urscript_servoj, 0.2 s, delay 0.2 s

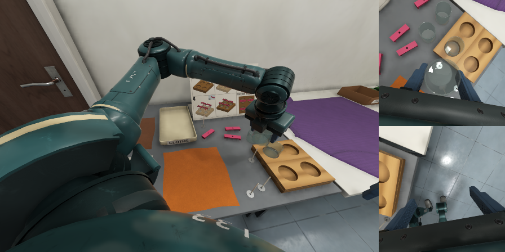R joints 80 41 -71 87 -99 102 -136, 521 -229 112, 0 0 -100, 0 -100 0, 110. L joints 108 38 -101 113 79 -75 70, 488 109 167, 43 -6 -90, -13 -99 0, 59. Torso joints 306. Base. Head 46 40. Camera 89 61 463, 53 55 -64, 72 -70 0
servoj([1.3899, 0.7140, -1.2381, 1.5122, -1.7233, 1.7743, -2.3815]) # right
rq_move(0) # right
servoj([1.8861, 0.6574, -1.7595, 1.9773, 1.3808, -1.3123, 1.2262]) # left
rq_move(118) # left
set_torso([0.306])
set_base([0.000, 0.000, 0.0000])
set_head([0.7988, 0.7004])

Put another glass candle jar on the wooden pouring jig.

servoj([1.3907, 0.7143, -1.2372, 1.5115, -1.7220, 1.7750, -2.3823]) # right
servoj([1.8344, 0.4103, -1.7633, 1.7905, 1.3676, -1.2516, 1.2023]) # left
rq_move(129) # left
set_base([0.000, 0.000, 0.0006])
